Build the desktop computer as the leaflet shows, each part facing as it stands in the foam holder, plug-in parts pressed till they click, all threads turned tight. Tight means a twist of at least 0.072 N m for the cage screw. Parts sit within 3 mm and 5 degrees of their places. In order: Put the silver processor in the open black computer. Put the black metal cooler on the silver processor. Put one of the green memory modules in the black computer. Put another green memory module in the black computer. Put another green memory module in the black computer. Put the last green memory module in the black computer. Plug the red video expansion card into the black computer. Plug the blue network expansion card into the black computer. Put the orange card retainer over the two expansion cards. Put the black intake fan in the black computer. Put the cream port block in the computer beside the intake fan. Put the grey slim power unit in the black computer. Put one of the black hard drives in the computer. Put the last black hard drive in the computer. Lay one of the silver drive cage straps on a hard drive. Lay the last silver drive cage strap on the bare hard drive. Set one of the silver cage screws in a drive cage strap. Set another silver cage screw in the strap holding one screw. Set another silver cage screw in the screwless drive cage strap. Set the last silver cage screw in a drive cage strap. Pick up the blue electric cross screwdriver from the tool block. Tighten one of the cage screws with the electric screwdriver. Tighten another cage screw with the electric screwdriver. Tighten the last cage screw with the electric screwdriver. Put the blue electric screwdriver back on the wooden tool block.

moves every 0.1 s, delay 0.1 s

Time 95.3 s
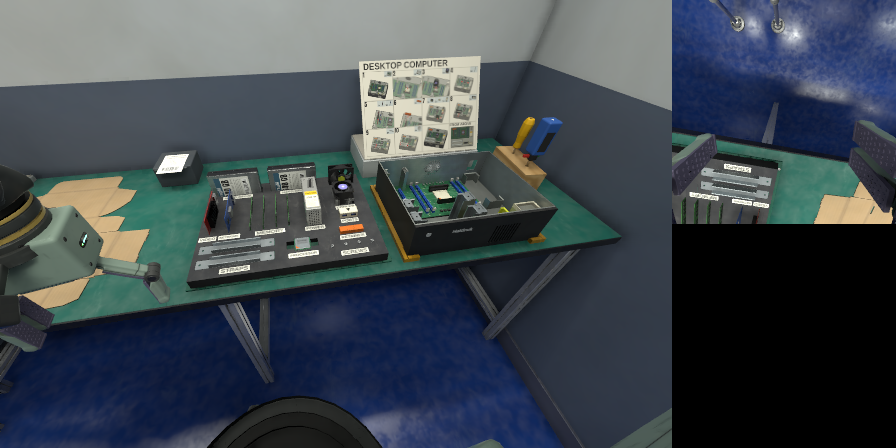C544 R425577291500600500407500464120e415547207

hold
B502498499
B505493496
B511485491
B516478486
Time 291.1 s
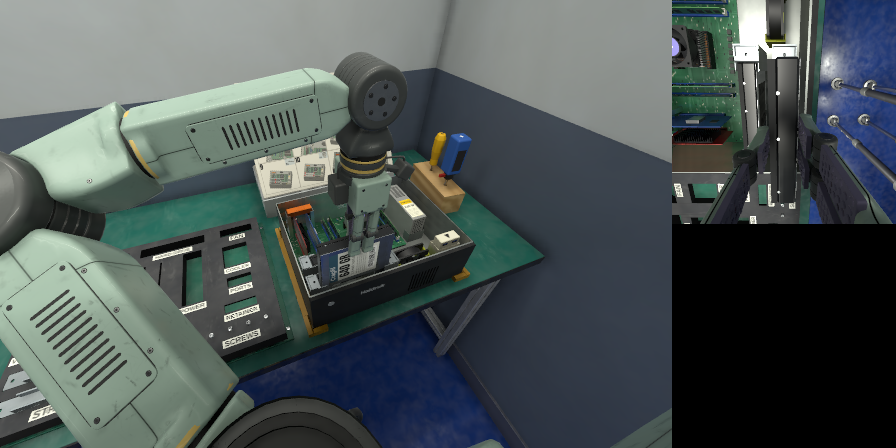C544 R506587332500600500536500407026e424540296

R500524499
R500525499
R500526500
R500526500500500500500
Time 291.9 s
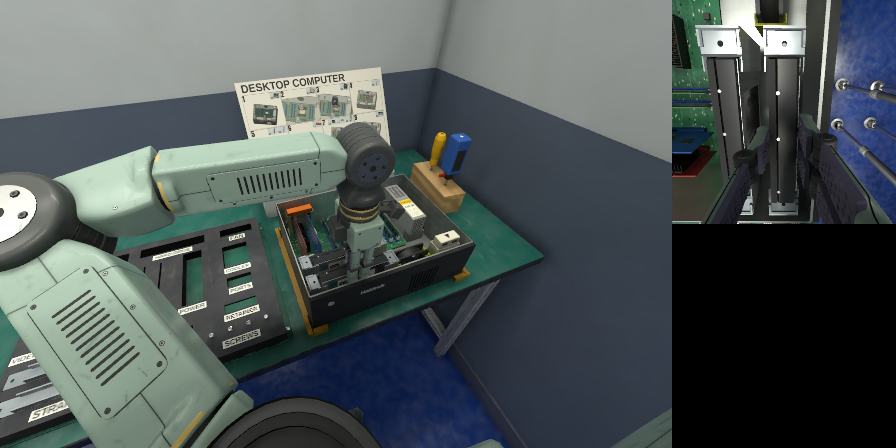C544 R506607332500600500536500407026e422548298

hold
R500500499
hold
hold
R500500500500500500510
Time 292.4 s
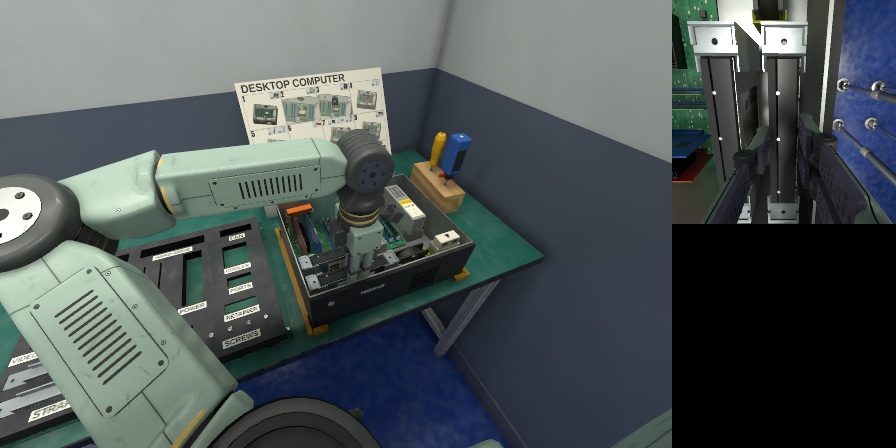C544 R506609332500600500536500407026e422549298

R500500500500500500504
hold
hold
hold
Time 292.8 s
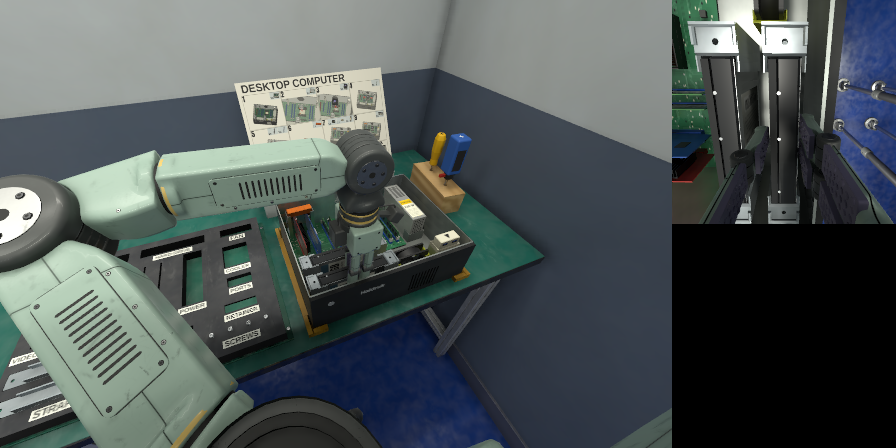C544 R506609332500600500536500407030e422549298

hold
R500493500
R499485500
R496480499
R490479497500500500506
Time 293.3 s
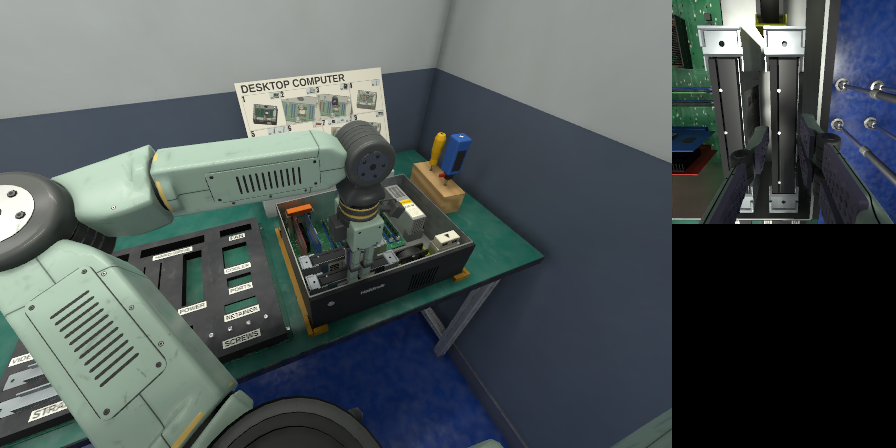C544 R506605332500600500536500407030e422547298

R476483493
R460489488
R451496486
R446500484
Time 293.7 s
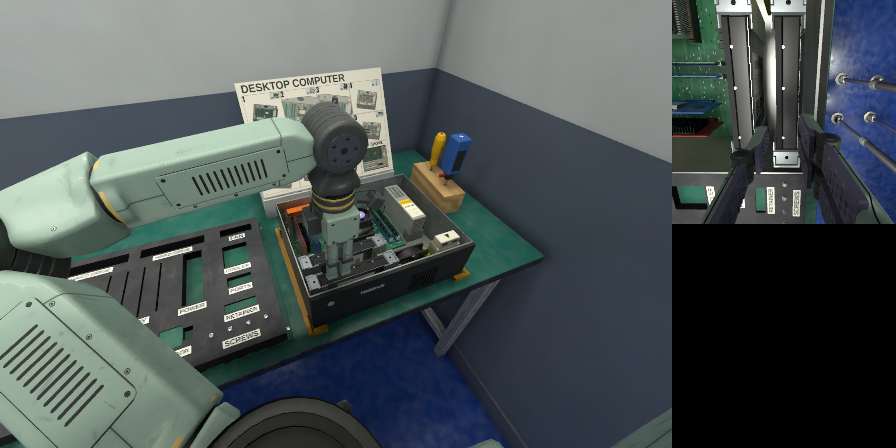C544 R493599328500600500536500407030e416547288

R445503484
R446505484e481513444
R444506484e486506439
R446507484e491507442
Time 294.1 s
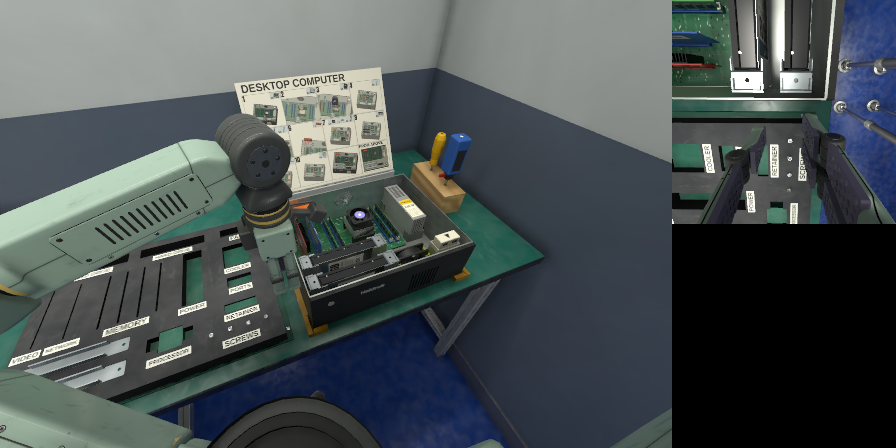C544 R470600322501600501536500407036e405555265

R445508483e497501440
R445508484e501502445
R446507484e502509452
R445508484e507501455
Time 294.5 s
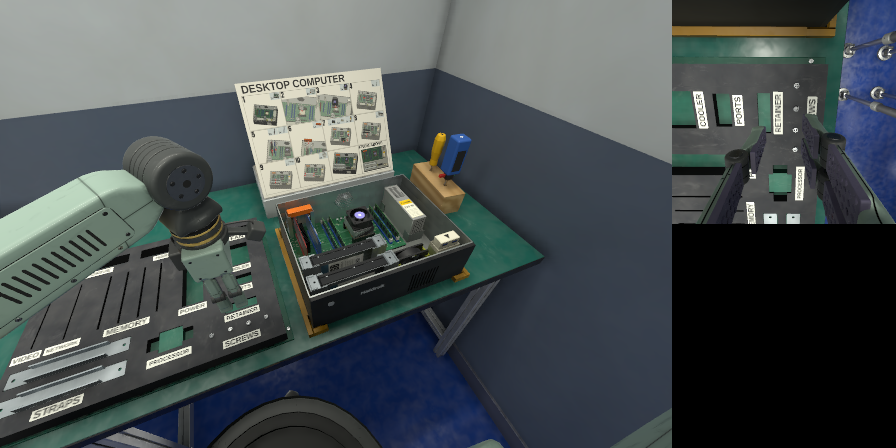C544 R447603315501600500536500407036e402557240

R446508485e508500459
R446508484e507507466
R445509484
R446509485
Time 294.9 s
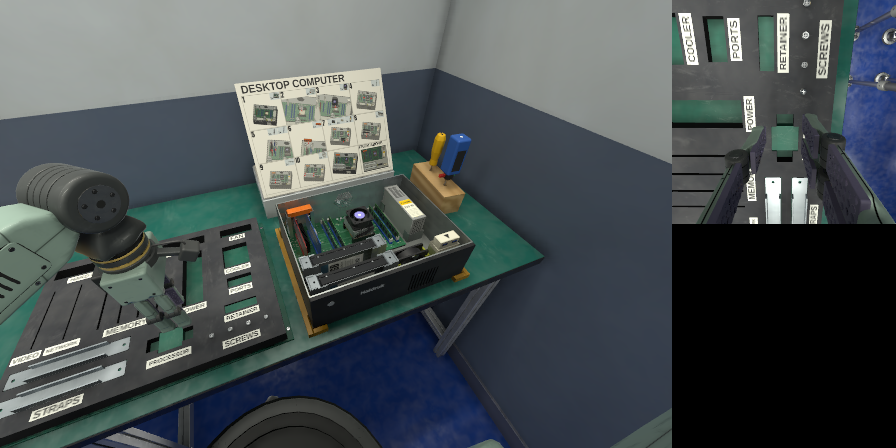C544 R423607308501600500536500407036e405560222

R446510484e509497478
R445510484e509492481
R446509485
R446511485
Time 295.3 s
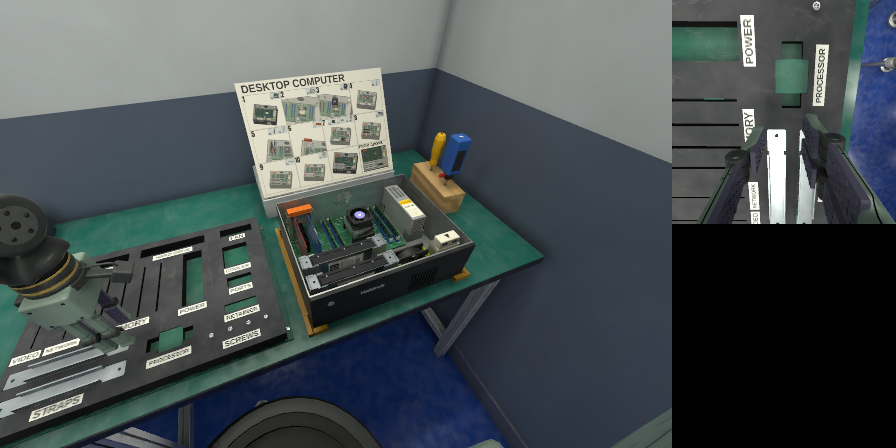C544 R400611301501600500536500407036e408561213

R451512486
R456512488
R469511492
R482508496
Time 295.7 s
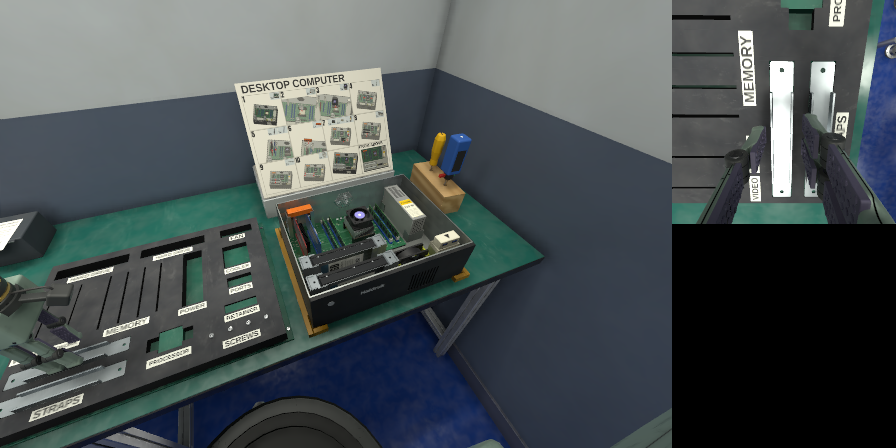C544 R380616295501600500536500407036e408565210

R492505499
hold
R500500500
hold
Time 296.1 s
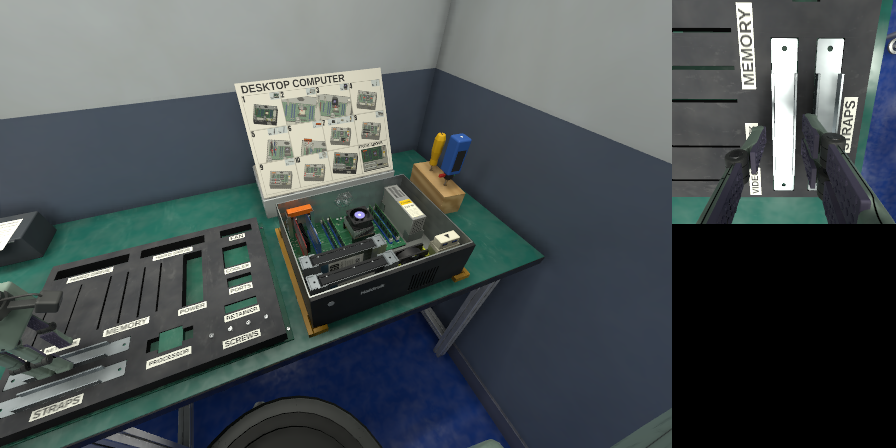C544 R377618295500600500536500407036e408566210

hold
R500502501
R500505501
R501509500
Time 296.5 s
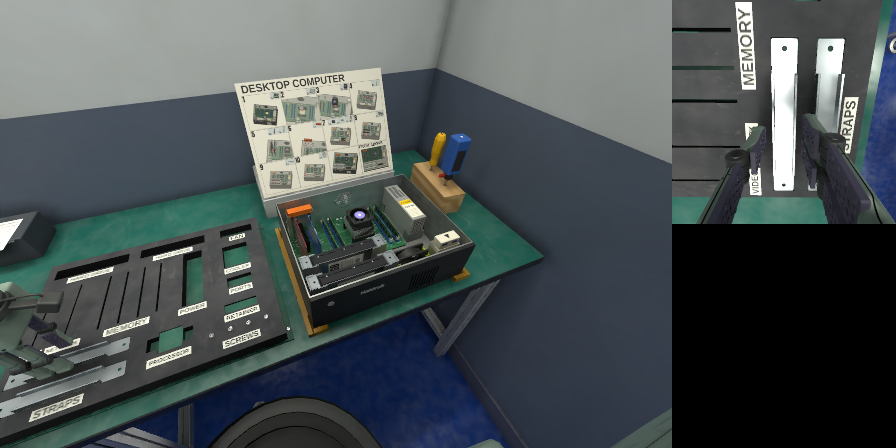C544 R377618295500600500536500407036e408566210

R501511500
R500510500
R500507500500499501500
hold
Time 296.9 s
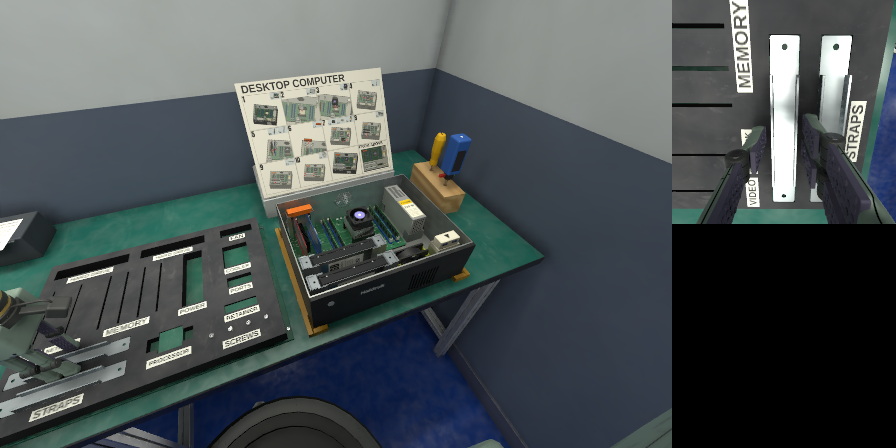C544 R377622295500600500536500407036e408568210

R500500500500500500500
hold
R500500500500500500474
hold
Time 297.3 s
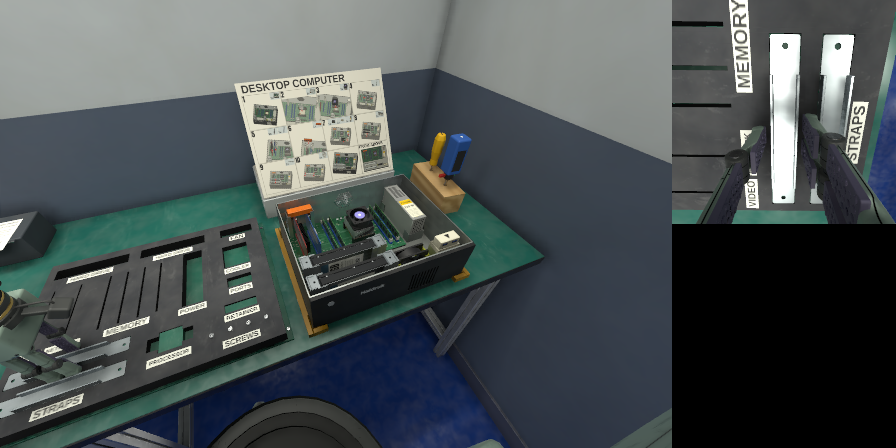C544 R377623295500600500537500407036e408569210

hold
hold
hold
hold
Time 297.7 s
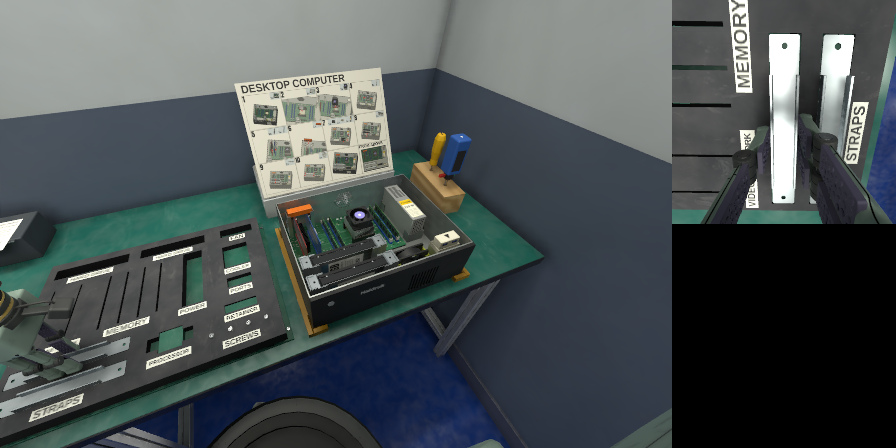C544 R377623295499600500537500407026e408569210

hold
hold
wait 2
R500493500
R501487500
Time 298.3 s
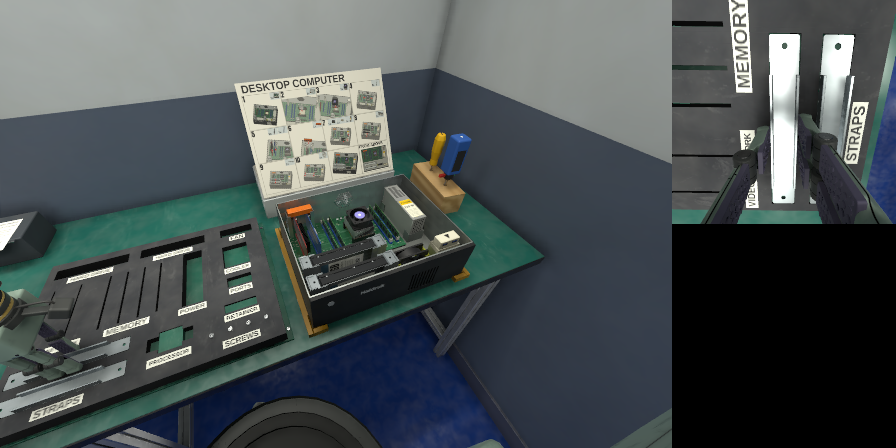C544 R377623295499600500537500407026e408569210

R505482502
R512481505
R526481511
R539482516
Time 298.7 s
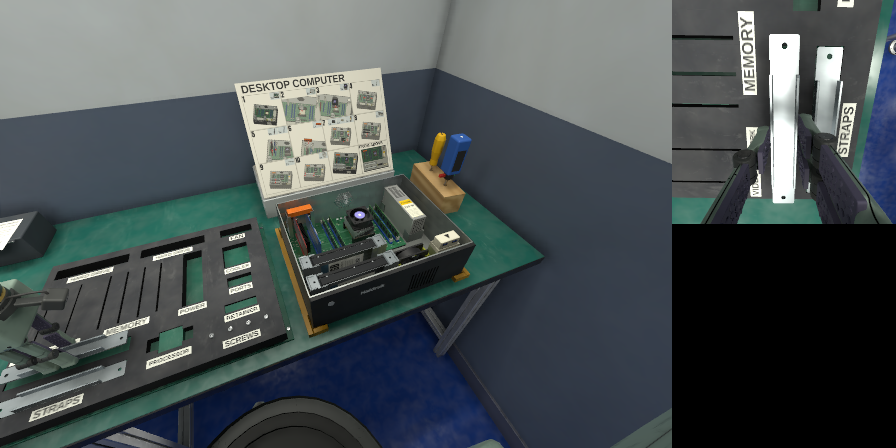C544 R379616296499600500537500407026e408565210

R548484519
R550486520
R551487521
R552488521
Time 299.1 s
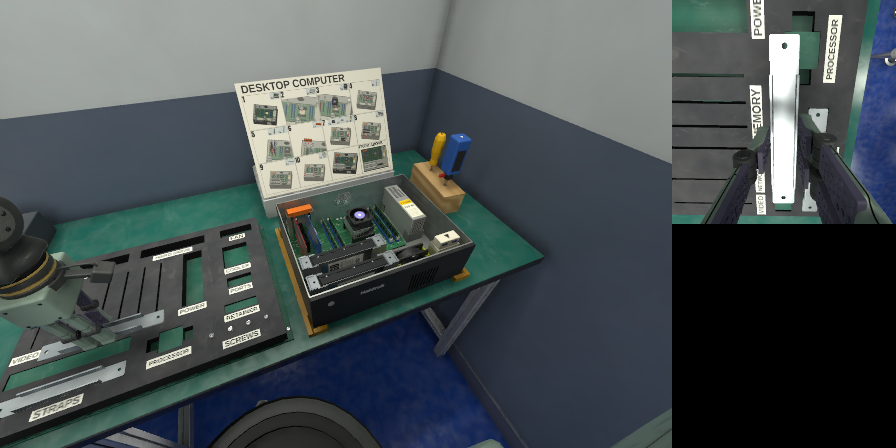C544 R398609303499600500537500407026e408560214

R552489521
R552490521
R552490521
R551490521
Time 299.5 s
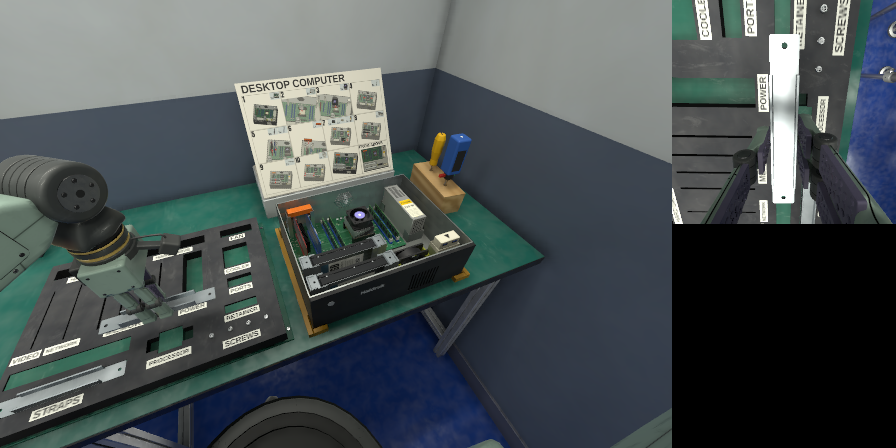C544 R421604312499600500537500407026e406554223

R552490522
R553491522
R553491522
R552491521e500497549
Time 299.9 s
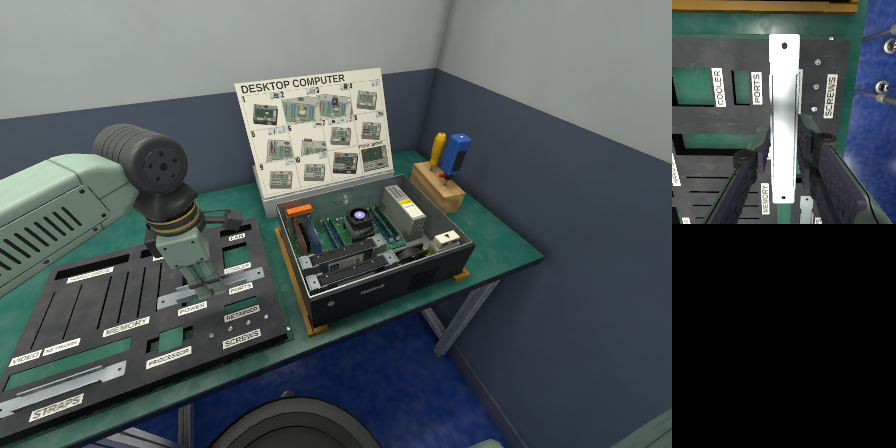C544 R443600321499600500537500407026e406547239

R552492521e502500552
R551493522e506500555
R552493522e511501558
R554494521e517496556
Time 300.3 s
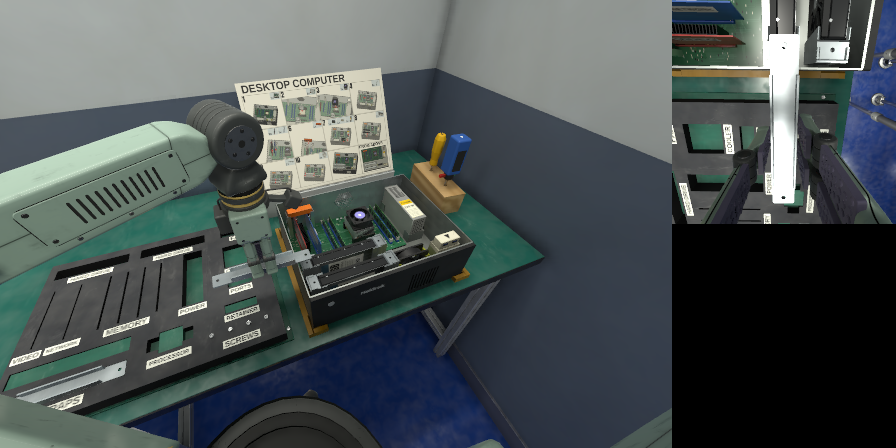C544 R465597330499600500537500407026e408544261

R553496521e521498556
R551498521e523503555
R548502520e525502549
R543505518
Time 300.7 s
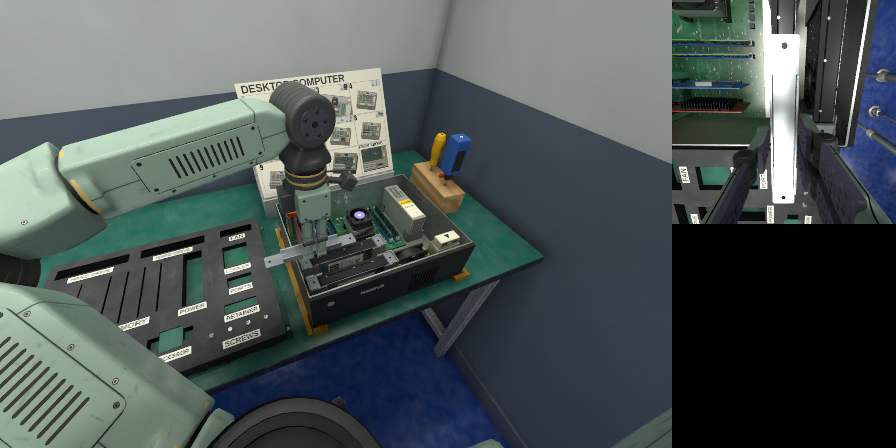C544 R487595339499600499537500407026e416544286

R529508512501500500500
R515509506
R505507502
hold
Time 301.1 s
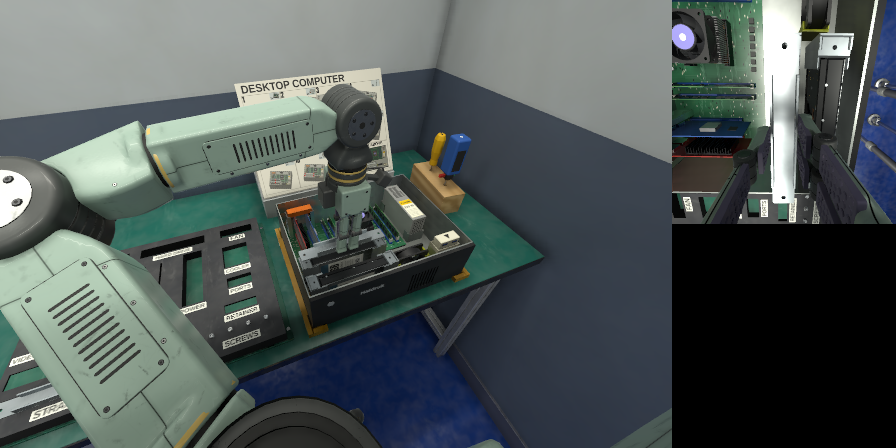C544 R501599344499600500537500407026e424543298

hold
hold
R500501500
R499504500
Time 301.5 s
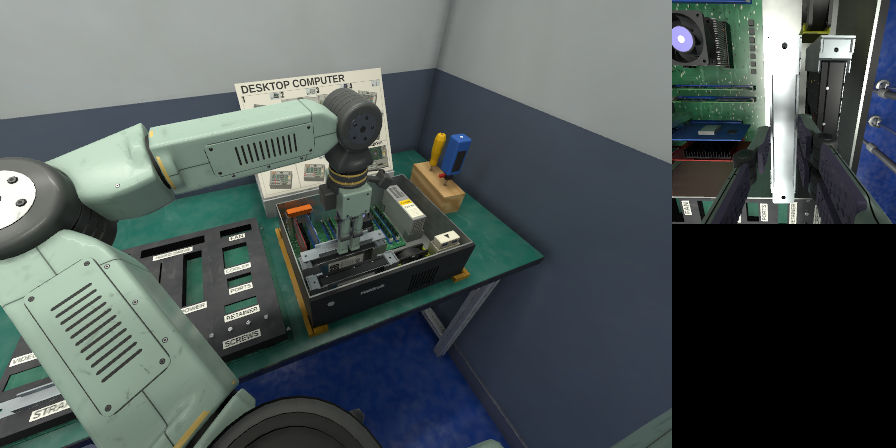C544 R501599344499600500537500407026e424544298

R499508500500501500500
R500510500
R500508500
R500505500
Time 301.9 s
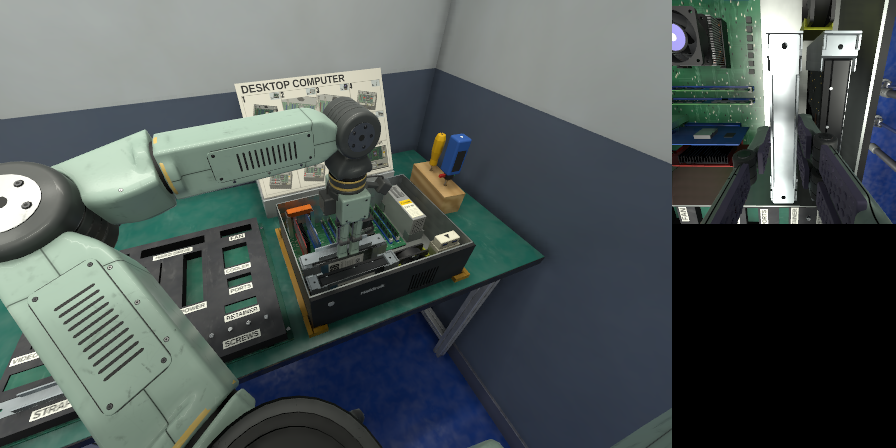C544 R501603344499600500536500407026e424545299

R500502500
hold
hold
R500500500500500500510
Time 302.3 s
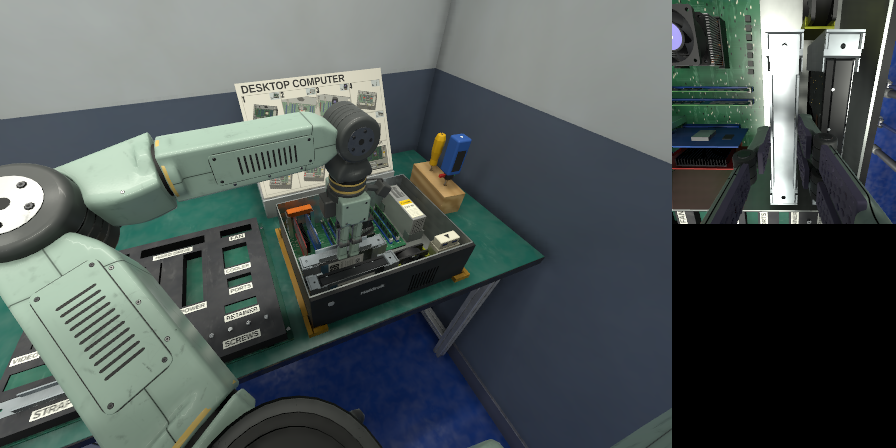C544 R501604344499600500536500407026e424546299

R500500500500500500506
hold
hold
hold
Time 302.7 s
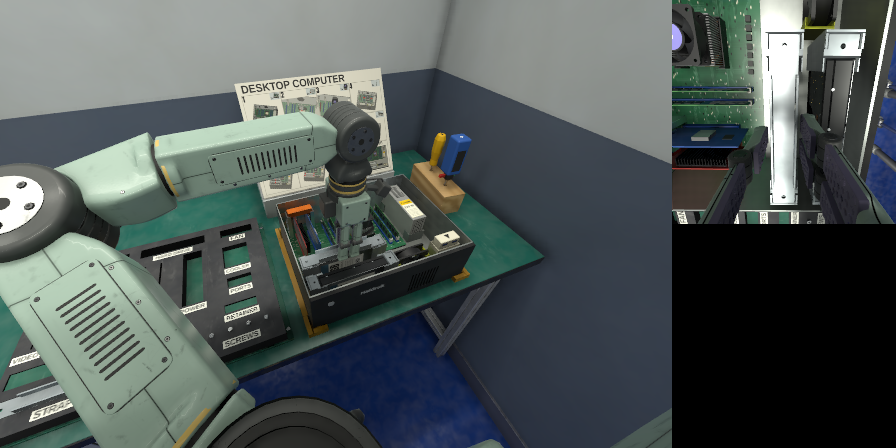C544 R501604344499600500536500407032e424546299

hold
R500494500
R498488499
R490485495
R480485490500500500504
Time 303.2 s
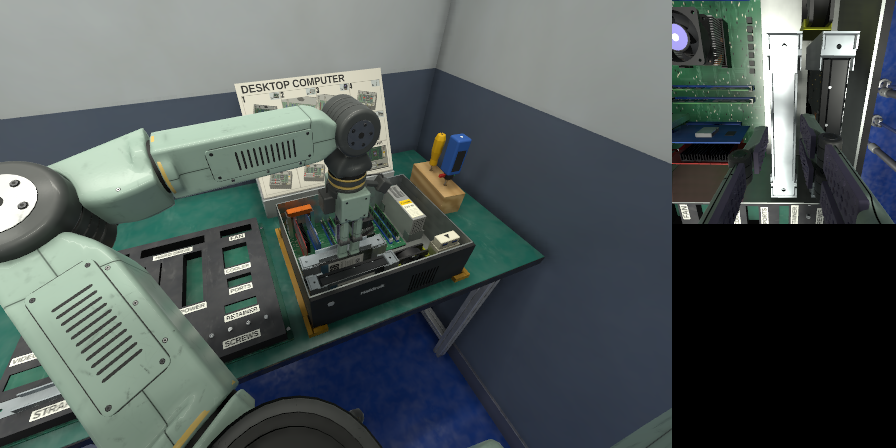C544 R500600344499600500536501407032e424545298

R467490484
R457496478
R452501475
R451503475
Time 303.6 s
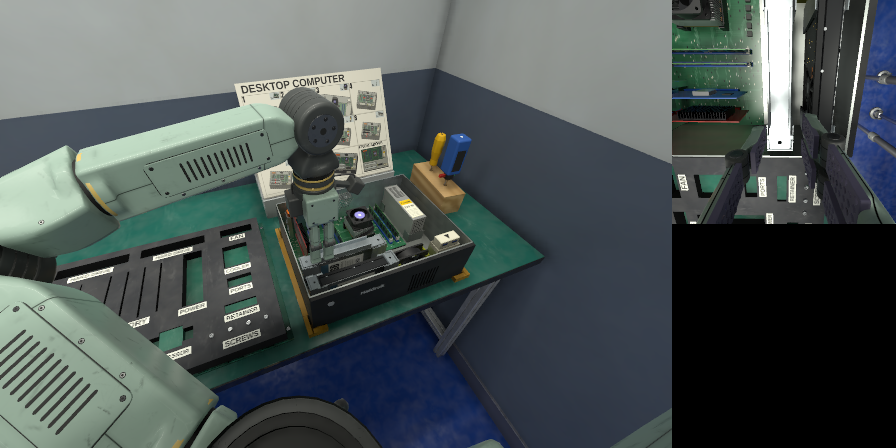C544 R485597336499600501536501407036e415546285

R451505476499500500500
R450506475
R451507475
R450508475e492506441
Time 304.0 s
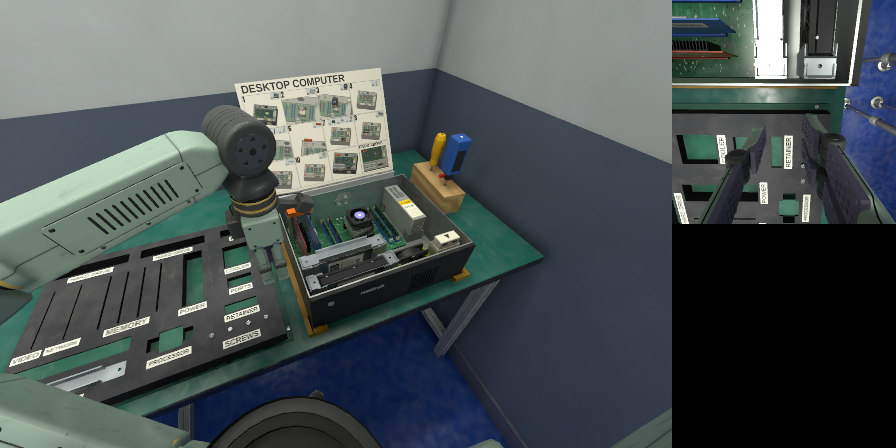C544 R464599326500600500536500407036e405553263

R451508475e498502443
R450508474e503499443
R452509476e506499446
R451509476e507505451
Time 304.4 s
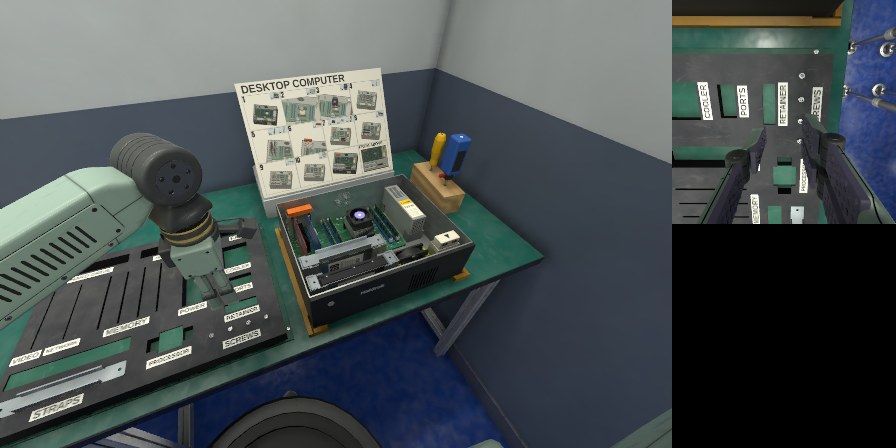C544 R443603315500600500536500407036e403556239

R452509475
R451509475e510507460
R452509476e514496463
R451509476e513500467
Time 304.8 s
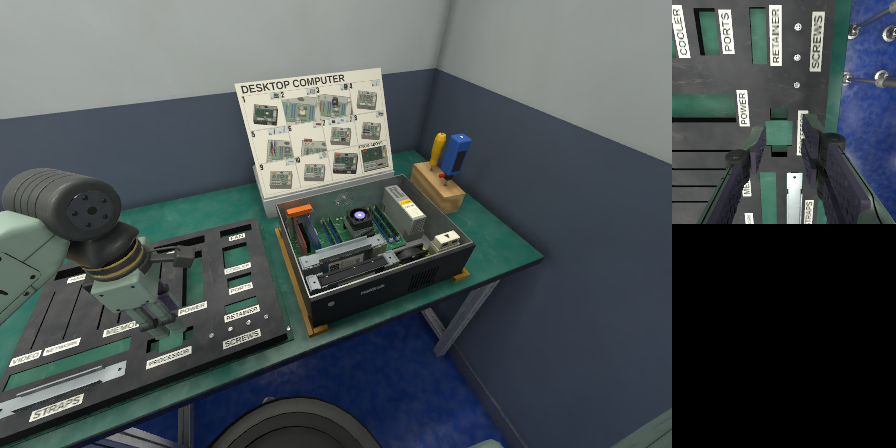C544 R422607305500600500536500407036e406560219

R452510476
R451510476
R452511476
R453511476
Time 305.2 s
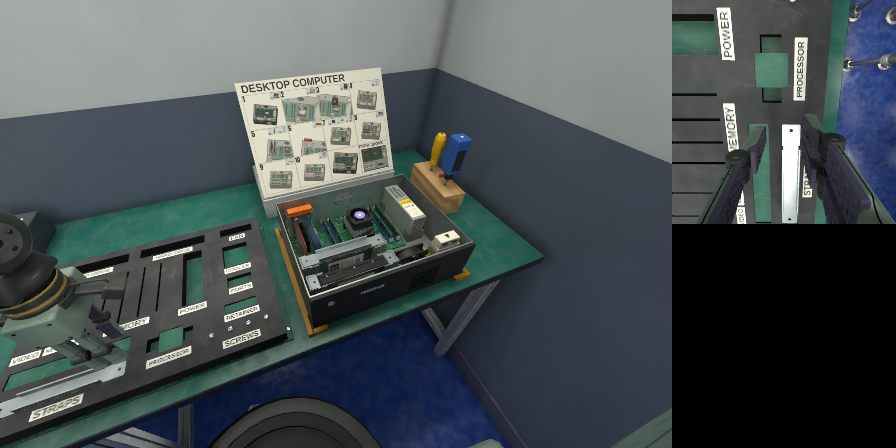C544 R402611294500600500536500407036e411562206

R456512478
R460512481
R472511487500500500500
R484509492
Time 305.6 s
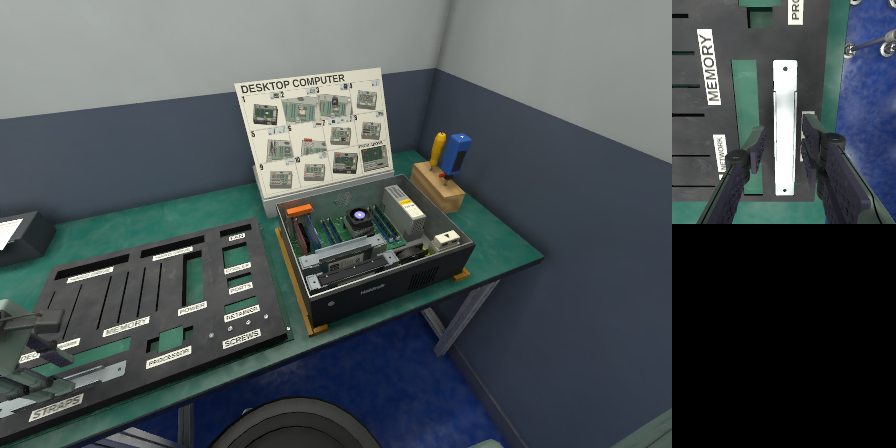C544 R384616285500600500536500407036e413567201

R494505497
R498502500
hold
hold
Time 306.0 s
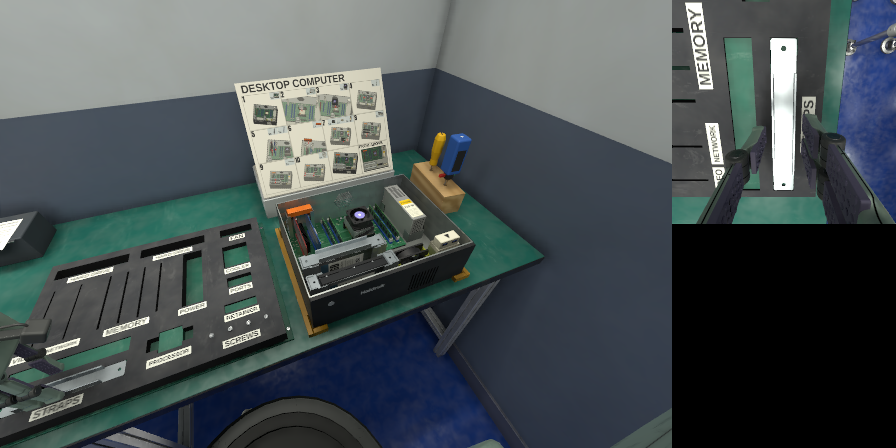C544 R381618284500600500536500407036e413569200

R501502500
R501504500
R500508500
R500511501
